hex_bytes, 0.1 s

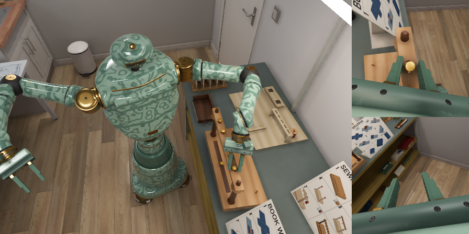R -539 781 327, 64 53 -56, -66 0 -75, 46. L 203 898 431, -13 79 -60, -98 0 22, 29. Base. Camera 1173, -3 79 62, 100 4 0

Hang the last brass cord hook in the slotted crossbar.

80080080080080080093F800800800800800800BB8800800800
